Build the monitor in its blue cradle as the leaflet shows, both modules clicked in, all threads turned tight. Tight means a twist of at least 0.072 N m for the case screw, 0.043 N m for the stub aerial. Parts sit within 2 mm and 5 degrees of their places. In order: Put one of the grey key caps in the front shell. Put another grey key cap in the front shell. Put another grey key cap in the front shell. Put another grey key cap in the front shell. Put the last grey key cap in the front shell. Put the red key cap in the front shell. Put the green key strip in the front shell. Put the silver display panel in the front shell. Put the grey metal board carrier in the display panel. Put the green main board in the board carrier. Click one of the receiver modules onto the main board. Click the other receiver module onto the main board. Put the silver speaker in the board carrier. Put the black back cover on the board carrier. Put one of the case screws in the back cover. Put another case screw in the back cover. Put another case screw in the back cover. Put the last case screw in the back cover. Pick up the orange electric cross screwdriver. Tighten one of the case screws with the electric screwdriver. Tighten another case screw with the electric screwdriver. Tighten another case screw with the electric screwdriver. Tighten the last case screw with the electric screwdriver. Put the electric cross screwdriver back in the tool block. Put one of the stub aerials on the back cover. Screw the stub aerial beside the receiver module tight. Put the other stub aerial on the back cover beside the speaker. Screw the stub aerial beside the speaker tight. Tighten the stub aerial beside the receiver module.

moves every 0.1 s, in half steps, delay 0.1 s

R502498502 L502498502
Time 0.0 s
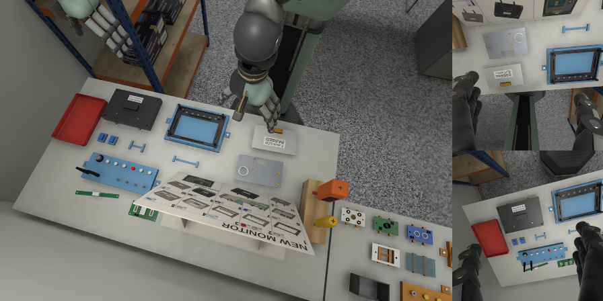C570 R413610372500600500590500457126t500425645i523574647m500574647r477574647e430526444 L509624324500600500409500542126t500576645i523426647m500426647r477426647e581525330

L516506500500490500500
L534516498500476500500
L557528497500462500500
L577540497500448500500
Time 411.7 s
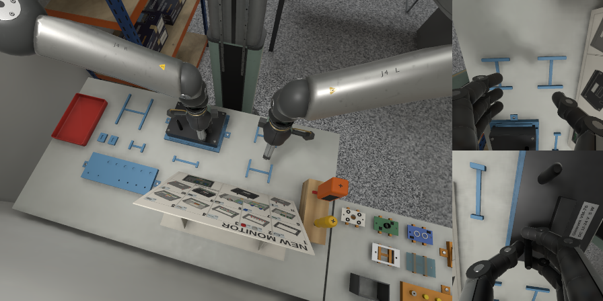C570 R474676334500600500489500599007t500488644i523501643m500512647r477501643e416558328 L530664317500600500463500407069t500544645i523457647m500457647r477457647e590552302

R499498506500492500500
R499498506500510500500
R499498506500542500500
R499498506500572500500e485518507
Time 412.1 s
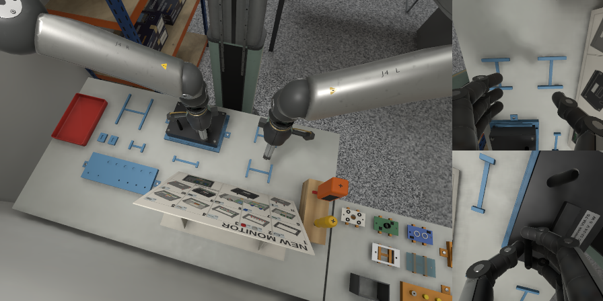C570 R474676334500600500491500600007t500488644i523501643m500512647r477501643e416560328 L530664317500600500463500407069t500544645i523457647m500457647r477457647e590552302

R499498504500586500500m500488495
R499498504500590500500
R499498506500588500500m500487495
R499498506500590500500
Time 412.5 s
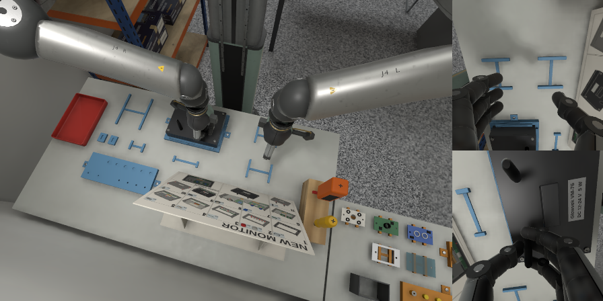C570 R474676334500600500552500586007t500488644i523501643m500512647r477501643e412565331 L531664317500600500463500407069t500544645i523457647m500457647r477457647e591552302

R497498507500590500500e488522511
R497500507500590502500
R498500509502588502500
R498500511502586500500
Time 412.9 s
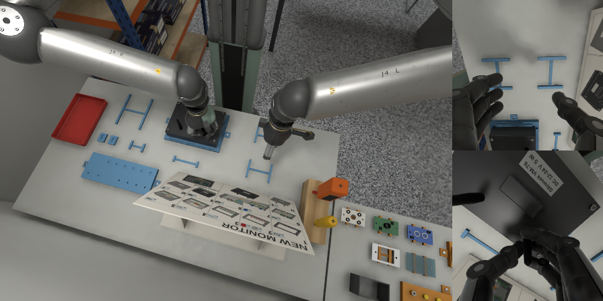C570 R474676333499600500594501535004t500489644i523501643m500510646r477501643e410570333 L531664316500600500463500407069t500544645i523457647m500457647r477457647e591552302

R499500513500576500500
R501500512500562500500
R501500514502558500500t500510496
R503500514502556500500e497514507
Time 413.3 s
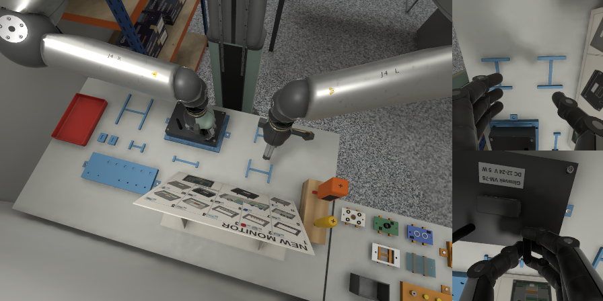C570 R474675333499600499598501482001t500491643i523501643m500509646r477501643e407575336 L530664316500600500463500407069t500544645i523457647m500457647r477457647e591552302

R505502513502556500500e502506502
R507502515502556500500e507494494
R507500515502556500500e505498497
R509500514502556500500t500507497e501510504
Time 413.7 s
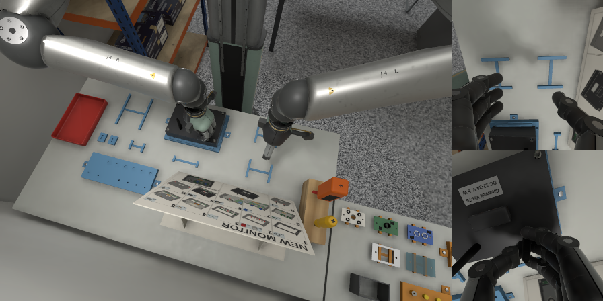C570 R473676333498600500579501439000t500493642i523500643m500507645r477501643e408574335 L530664316500600500463500407069t500544645i523457647m500457647r477457647e591552302

R511500514500556498500i500499500e501510504
R511500514500556498500e507496496
R513500511502556498500i500501500e507496496
R515500511502552498500t500508496i500502501m500495498
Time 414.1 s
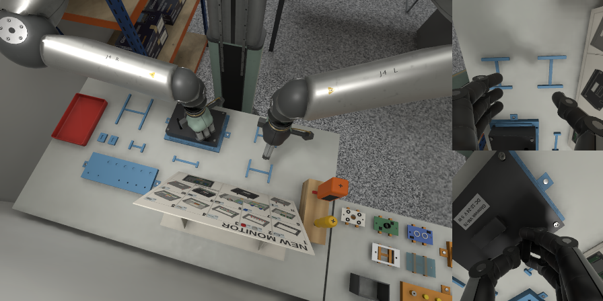C570 R472676334498600500548501412000t500494642i523498642m500506645r477501643e408574335 L530664317500600500463500407069t500544645i523457647m500457647r477457647e591552302

R516500509502534498500
Ri500502501m500494498r500498500
Rt500507497
Rr500499500
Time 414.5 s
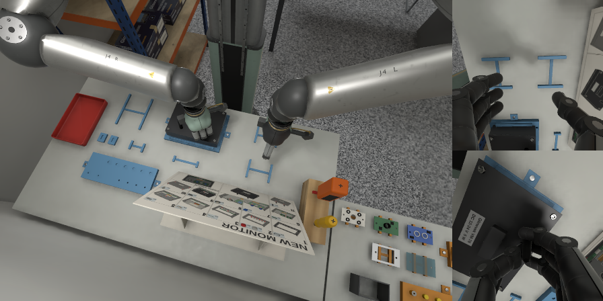C570 R472676334498600500535501406000t500496641i523498642m500508646r477500643e407575336 L530664317500600500463500407069t500544645i523457647m500457647r477457647e591552302

hold
Rt500503499i500504502m500495498r500503501
Rt500494502i500512504m500502500r500510503
Rt500487504i500518505m500507501r500516504
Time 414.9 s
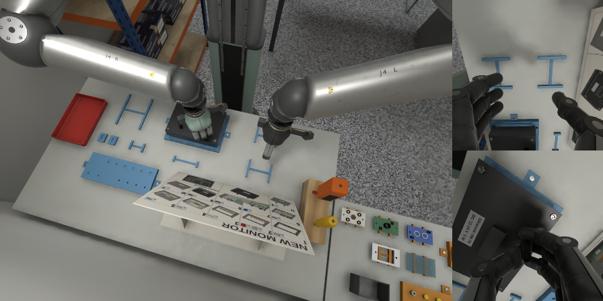C570 R472676334498600501535501406000t500495641i523499642m500509646r477503644e407575336 L530664317500600500463500407069t500544645i523457647m500457647r477457647e591552302

Rt500486504i500519505m500508501r500514503
Rt500484504i500517503r500509501
Rt500488503i500506501m500503500
Rt500495501i500501500
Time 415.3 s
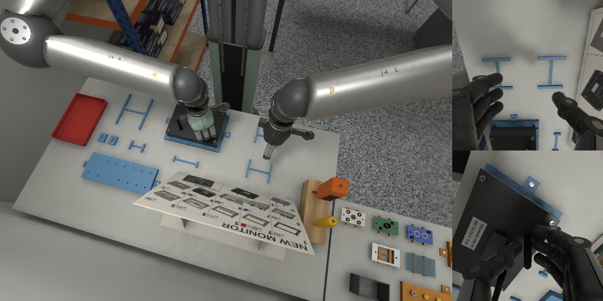C570 R475676335499600501535501406018t500480645i523518647m500517647r477516647e408576336 L531664317500600500463500407069t500544645i523457647m500457647r477457647e591552302

Rt500501500
hold
hold
hold
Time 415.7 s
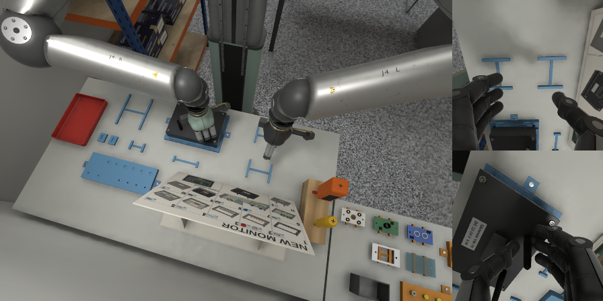C570 R474676335499600501535501406018t500481645i523517647m500517647r477517647e408576336 L530664317500600500463500407069t500544645i523457647m500457647r477457647e591552302

hold
R501498504500456500500
R499498504500412500500
R498498502500396500500e511468483
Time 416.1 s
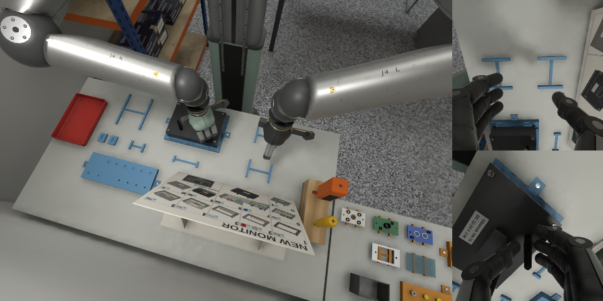C570 R474676335499600501570501429018t500481645i523517647m500517647r477517647e409574335 L531664317500600500463500407069t500544645i523457647m500457647r477457647e591552302

R498498502500396498500
R498498502500394498500e511466483
R498500502500394498500
R500498502500394498500
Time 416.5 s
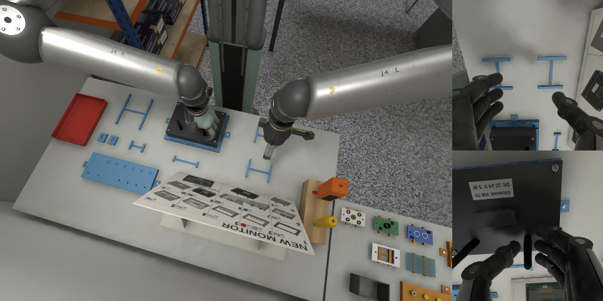C570 R474676335499600500600501492018t500481645i523517647m500517647r477517647e412567331 L530664317500600500463500407069t500544645i523457647m500457647r477457647e591552302

R498498502500402500500e517468486
R497500503500440500500
hold
R498498502
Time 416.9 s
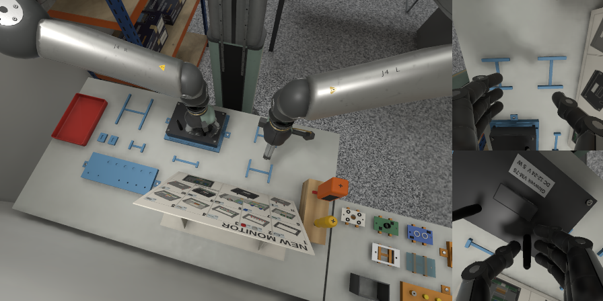C570 R474676335499600500592500538018t500481645i523517647m500517647r477517647e414562329 L531664317500600500463500407069t500544645i523457647m500457647r477457647e591552302

hold
Rt500503500i500497500m500498500r500498500
Rt500506500i500494500m500495500r500495500
Rm500495500
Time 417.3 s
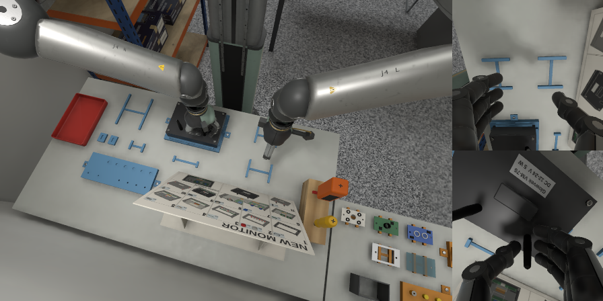C570 R474676335500600500593500538012t500484645i523514647m500514647r477514647e414562329 L530664317500600500463500407069t500544645i523457647m500457647r477457647e590552302

Rt500506500i500494500m500495500r500495500
Rt500501500i500494500m500495500r500495500
Ri500494500m500499500r500495500
Rt500500499i500494499r500495500
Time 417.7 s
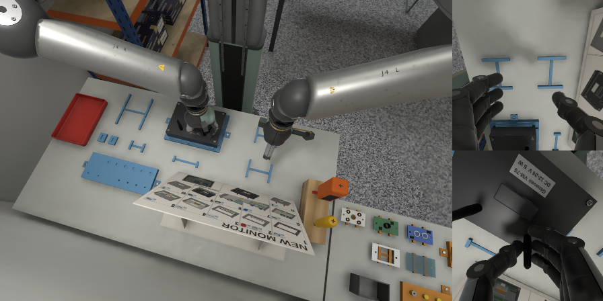C570 R474676335500600500593500538009t500485646i523508647m500512647r477509647e414562329 L530664317500600500463500407069t500544645i523457647m500457647r477457647e591552302

Rt500503499i500499499m500498499r500499500
Rt500509497i500497499m500494498r500498499
Rt500515494i500495497m500491497r500496497
R501500504500494500500t500518492i500493497m500489496r500494497
R501500504500470500500
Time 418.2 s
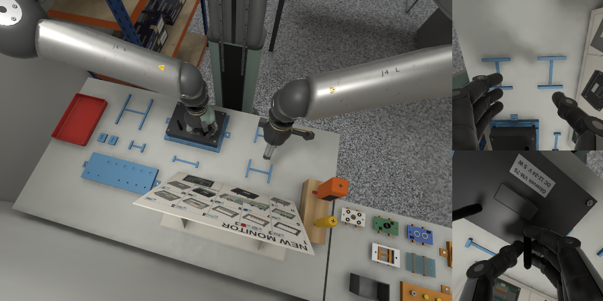C570 R474676334499600500592500538007t500488645i523502645m500512647r477505645e414562329 L530664317500600500463500407069t500544645i523457647m500457647r477457647e591552302

R501500504500450498500t500515493m500488496r500497499
R501500504500456498500m500487495
R503498503500476500500
R505498503500492500500
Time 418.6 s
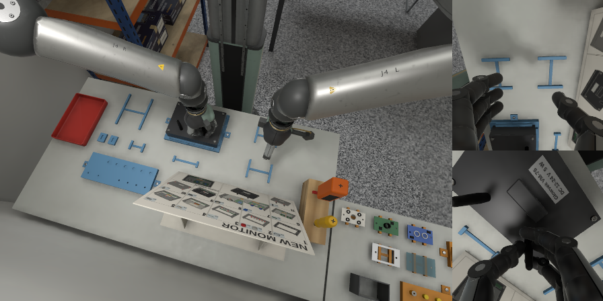C570 R474676335500600500578500562006t500489645i523499643m500513647r477501644e415560328 L530664317500600500463500407069t500544645i523457647m500457647r477457647e591552302

R505498503500508500500
R505498503500538500500e497508503
R505498503498568500500
R505498503498580500500
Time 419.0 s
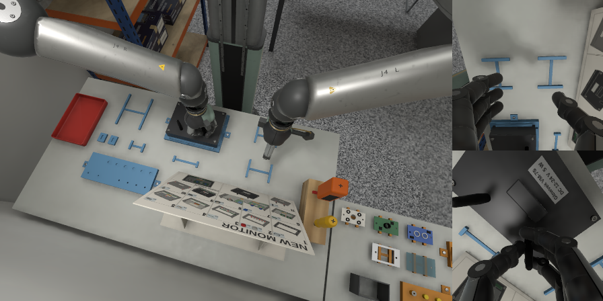C570 R474676335499600501588500547006t500489645i523499643m500513647r477501644e414562329 L530664317500600500463500407069t500544645i523457647m500457647r477457647e591552302

R503498503500580500500e486526511
R502498502500572500500
R504498499498562500500
R504498499498558500500e493514506
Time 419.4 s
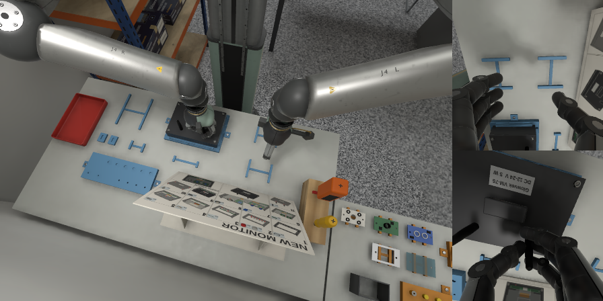C570 R474676335499600501600501493006t500489644i523499643m500513647r477501644e411567332 L530664317500600500463500407069t500544645i523457647m500457647r477457647e591552302

R503498497500556500500
R502498498498556500500m500486495r500499500
R501498496498556500500
R499498496498556500500
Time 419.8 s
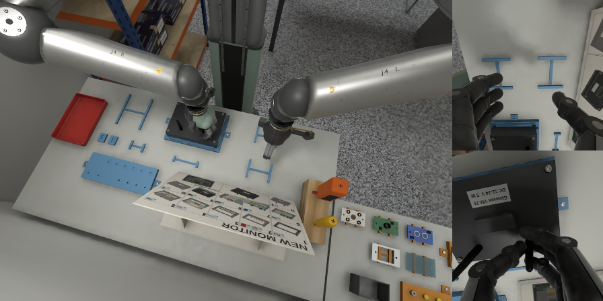C570 R474676336499600501588501453004t500490644i523499643m500512647r477501644e410571333 L530664317500600500463500407069t500544645i523457647m500457647r477457647e591552302

R499498494498558500500e495510507
R497500495498556500500
R495500495498556500500t500511496i500499500m500486494
R493500495498558502500
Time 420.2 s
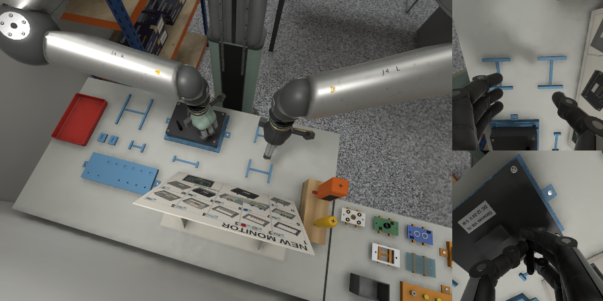C570 R475676335500600501557501418000t500493643i523499643m500510647r477500644e409574335 L531664317500600500463500407069t500544645i523457647m500457647r477457647e590552302

R493500495498552502500t500509496m500486494r500499500
R493500495498532502500t500509496i500499500
Rt500512494m500490496
Rr500499499
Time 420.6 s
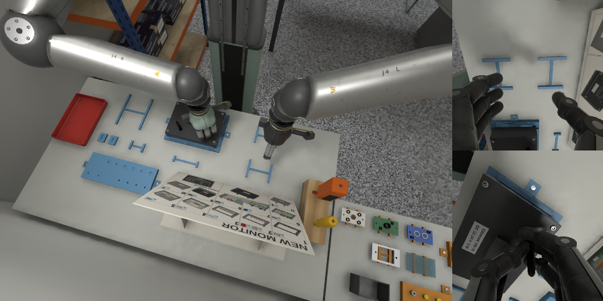C570 R475676335499600501535501406000t500494643i523498643m500509647r477500644e409577336 L531664317500600500463500407069t500544645i523457647m500457647r477457647e590552302

Ri500499499
hold
Rt500505497i500504501m500494497r500503501
Rt500495500i500513503m500502499r500511503
Rt500488502i500519504m500507500r500514503
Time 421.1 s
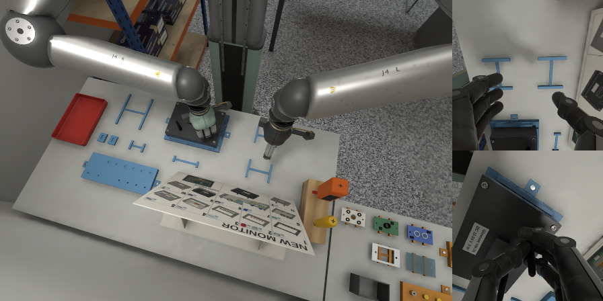C570 R475676335499600501535501406000t500494643i523499643m500510647r477501644e409577336 L531664317500600500463500407069t500544645i523457647m500457647r477457647e590552302

R489498496500502500500t500487502m500507500r500515503
R491498498t500488501m500506500
Rt500493501i500504500m500503500
Rt500498500m500501500r500502500
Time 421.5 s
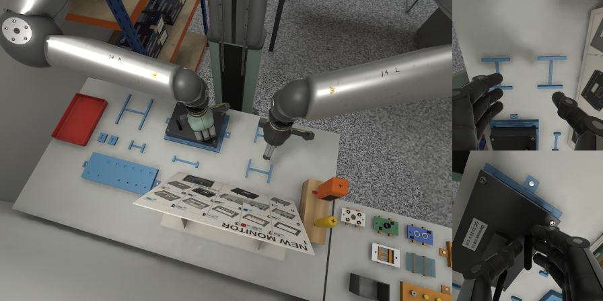C570 R474676335499600501534501406020t500480645i523516647m500517647r477517647e408576336 L530664316500600500463500407069t500544645i523457647m500457647r477457647e590552302

Rt500501500
hold
hold
hold
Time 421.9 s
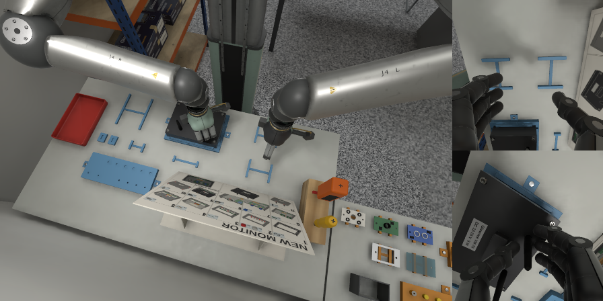C570 R474676335499600501535501406019t500481645i523517646m500518647r477517647e408576336 L531664317500600500463500407069t500544645i523457647m500457647r477457647e590552302

hold
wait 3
R498492502
R498480502e500480490
R498454502e503448477
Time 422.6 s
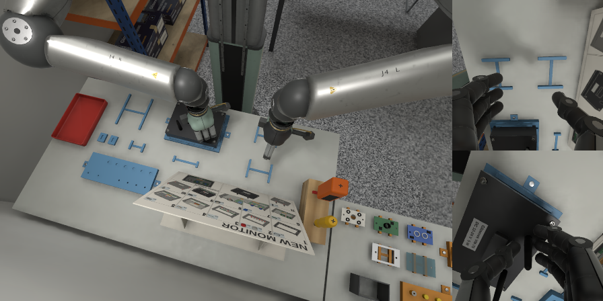C570 R474675335499600501535501406019t500481645i523517646m500518647r477517647e408574335 L531664317500600500463500407069t500544645i523457647m500457647r477457647e591552302

R498432502e503434475
R498424502e504422474
R499422504e505420478
R499424504e506416482
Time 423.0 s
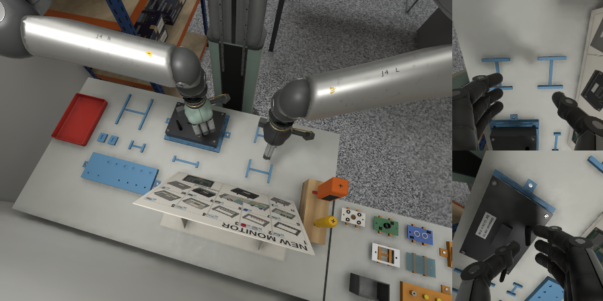C570 R474660335499600500534501406019t500481645i523517646m500518647r477517647e408558330 L531664317500600500463500407069t500544645i523457647m500457647r477457647e591552302

R498430502e506426488
R497456503e501456496
Re500486500
R498498502
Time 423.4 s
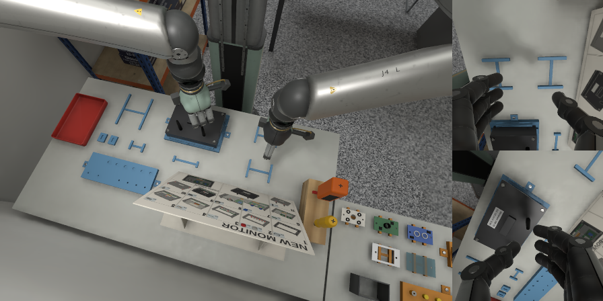C570 R474648335499600501534501406019t500481645i523517646m500518647r477517647e409547328 L531664317500600500463500407069t500544645i523457647m500457647r477457647e590552302

hold
hold
hold
hold
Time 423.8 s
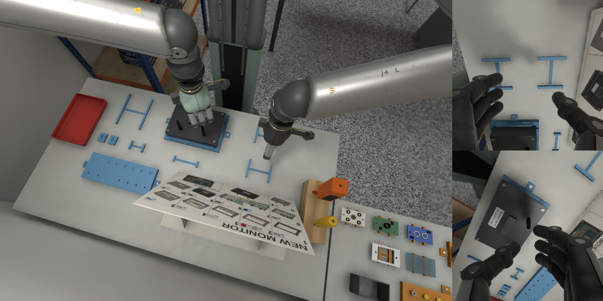C570 R474648335499600501534501406019t500481645i523517646m500518647r477517647e409547328 L530664317500600500463500407069t500544645i523457647m500457647r477457647e590552302

hold
hold
hold
hold
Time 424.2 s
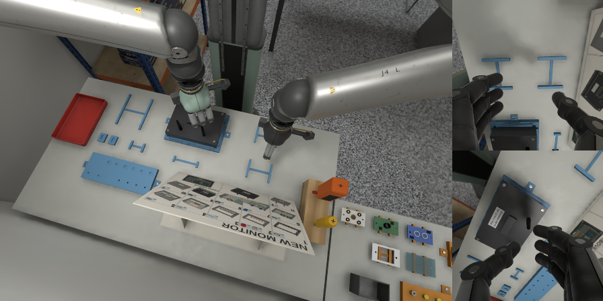C570 R474648335499600501534501406019t500481645i523517646m500518647r477517647e409547328 L531664317500600500463500407069t500544645i523457647m500457647r477457647e590552302

hold
hold
hold
hold
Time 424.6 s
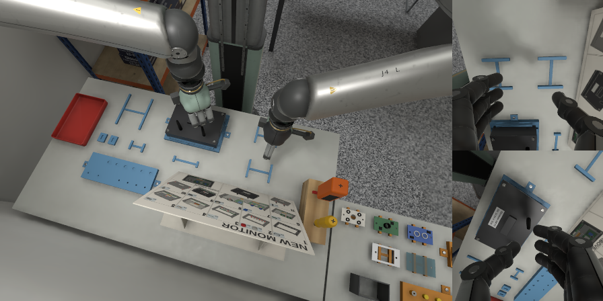C570 R474648335499600501534501406019t500481645i523517646m500518647r477517647e409547328 L530664317500600500463500407069t500544645i523457647m500457647r477457647e590552302

done
